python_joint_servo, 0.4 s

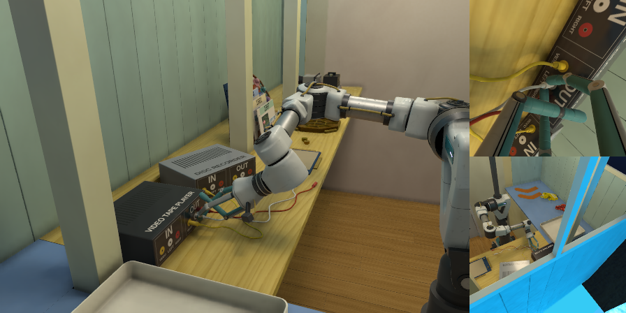R joints 100 11 -97 102 -140 88 -83, 656 93 42, 82 -3 -57, 57 -3 82, 34, tips 0 52 156, 9 -2 198, -9 -2 199. Torso joints 303. Camera 237 888 553, 35 -87 -36, -93 -36 -3
arm.servo_j([1.751, 0.191, -1.691, 1.778, -2.450, 1.539, -1.446])
arm.gripper.move(0.034)
arm.move_thumb(0.000, 0.052, 0.156)
arm.move_index(0.009, -0.002, 0.198)
arm.move_middle(-0.009, -0.002, 0.199)
torso.move(0.303)

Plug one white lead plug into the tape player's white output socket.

arm.servo_j([1.750, 0.189, -1.695, 1.799, -2.457, 1.556, -1.427])
arm.gripper.move(0.031)
arm.move_thumb(0.000, 0.052, 0.157)
arm.move_index(-0.006, 0.000, 0.194)
arm.move_middle(0.007, 0.000, 0.195)
